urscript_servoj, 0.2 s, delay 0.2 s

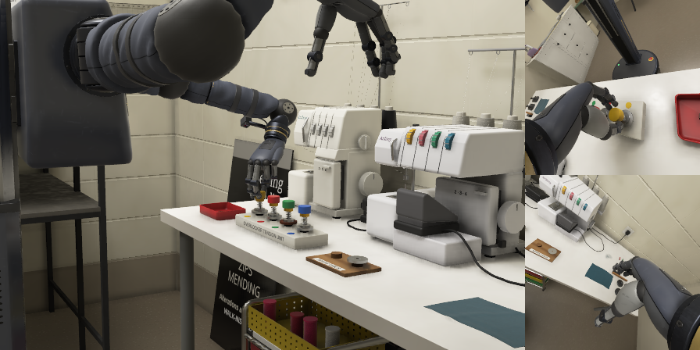R joints 93 91 -52 129 93 -93 39, 381 -363 1138, 0 0 -100, 100 0 0, 96, tips 15 -12 123, 21 106 124, 4 106 125, -13 107 122, -28 104 102. L joints 82 35 -101 45 124 -99 -133, 554 318 831, 0 0 -100, 78 63 0, 32, tips 16 -23 125, 24 -70 125, 6 -70 125, -10 -43 56, -22 -42 51. Torso joints 656. Base. Camera -169 -1252 1134, 42 90 -15, 91 -42 1
servoj([1.6225, 1.5831, -0.9159, 2.2545, 1.6147, -1.6148, 0.6755]) # right
rq_move(0) # right
set_thumb([0.015, -0.012, 0.123]) # right
set_index([0.021, 0.106, 0.124]) # right
set_middle([0.004, 0.106, 0.125]) # right
set_ring([-0.013, 0.107, 0.122]) # right
set_little([-0.028, 0.104, 0.102]) # right
servoj([1.4241, 0.6163, -1.7704, 0.7819, 2.1594, -1.7312, -2.3279]) # left
rq_move(171) # left
set_thumb([0.016, -0.023, 0.125]) # left
set_index([0.024, -0.070, 0.125]) # left
set_middle([0.006, -0.070, 0.125]) # left
set_ring([-0.010, -0.043, 0.056]) # left
set_little([-0.022, -0.042, 0.051]) # left
set_torso([0.656])
set_base([0.000, 0.000, 0.0000])

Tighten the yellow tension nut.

servoj([1.6217, 1.5841, -0.9161, 2.2543, 1.6144, -1.6136, 0.6743]) # right
servoj([1.4243, 0.9174, -1.7562, 1.1679, 2.2875, -1.2024, -1.6089]) # left
rq_move(167) # left
set_ring([-0.010, -0.040, 0.063]) # left
set_little([-0.021, -0.039, 0.057]) # left
set_base([0.000, 0.000, -0.0002])
